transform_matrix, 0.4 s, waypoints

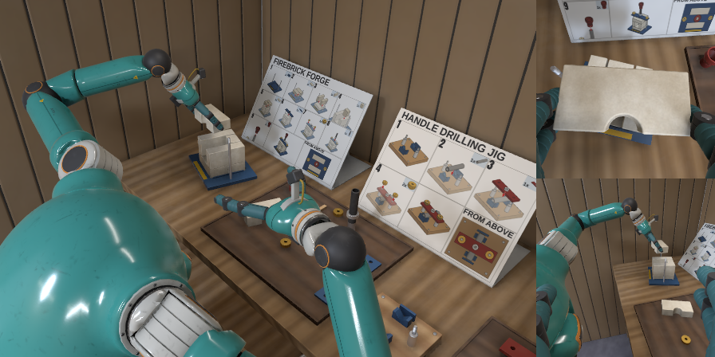R 301 -92 362, 1 99 -14, 100 -2 -1, 126, tips 0 -75 146, 12 74 147, -12 74 147. L 467 475 206, 57 2 -82, 5 -100 1, 108, tips 0 62 147, 12 -63 148, -12 -63 148. Base. Camera -75 -728 895, 43 70 -57, 85 -53 0
right matrix: 0.015 1.000 0.015 0.301 0.142 -0.017 0.990 -0.092 0.990 -0.013 -0.143 0.362; gripper: 0.126; thumb: 0.000 -0.075 0.146; index: 0.012 0.074 0.147; middle: -0.012 0.074 0.147
left matrix: 0.823 0.046 0.566 0.467 0.044 -0.999 0.018 0.475 0.566 0.010 -0.824 0.206; gripper: 0.108; thumb: 0.000 0.062 0.147; index: 0.012 -0.063 0.148; middle: -0.012 -0.063 0.148
base: 0.000 0.000 0.000

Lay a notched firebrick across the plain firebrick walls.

right matrix: 0.015 1.000 0.014 0.301 0.143 -0.016 0.990 -0.092 0.990 -0.012 -0.143 0.363
left matrix: 0.814 -0.145 0.563 0.468 -0.121 -0.989 -0.080 0.504 0.568 -0.003 -0.823 0.156; gripper: 0.093; thumb: 0.000 0.029 0.147; index: 0.012 -0.036 0.150; middle: -0.012 -0.037 0.150
